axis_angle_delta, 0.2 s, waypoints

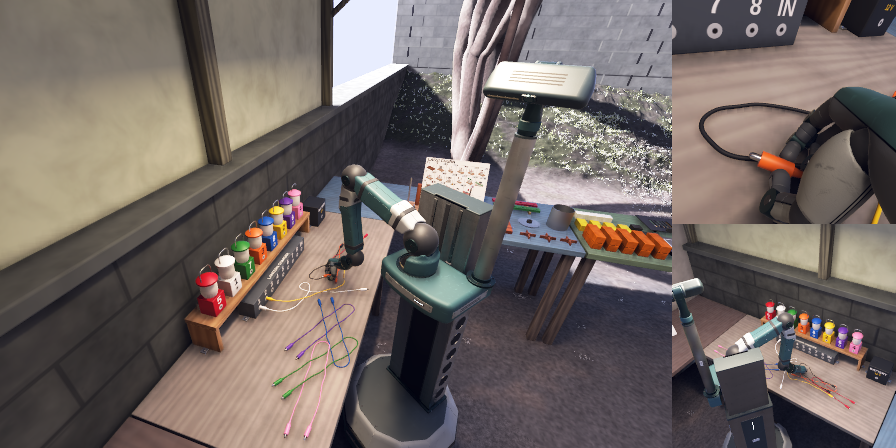R 148 -428 756, 38 -15 -91, -35 -94 1, 1, tips 17 34 106, 19 58 106, 6 44 67. Base. Camera 815 559 1752, -51 -70 -51, -82 58 2

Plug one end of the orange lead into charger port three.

position: 0.1 0.0 -0.3; rotation: -0.31 -0.69 -0.65 12.3; gripper: 0.0; thumb: 0.1 0.3 -0.1; index: 0.0 -0.1 0.1; middle: 0.0 0.0 0.0
base: 0.0 0.0 0.0
